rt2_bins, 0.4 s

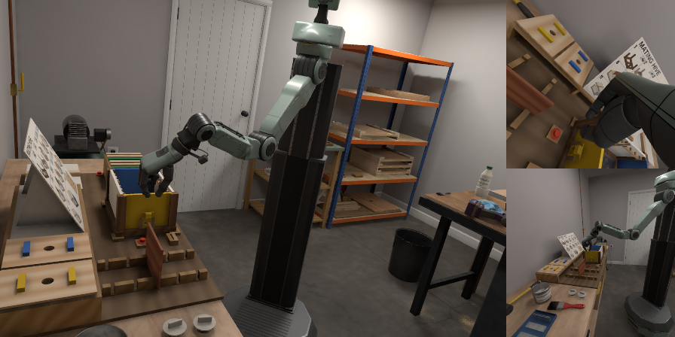R 701 -318 220, -17 -16 -97, 69 -72 0, 4, tips 19 40 148, 21 73 150, 8 52 89, -13 48 79. Base. Camera 1653 257 679, -92 -25 -29, -31 94 15

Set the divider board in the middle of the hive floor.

0 182 166 135 168 88 116 238 128 128 128 128 128 128 128 128 128 128 128 128 128 128 128
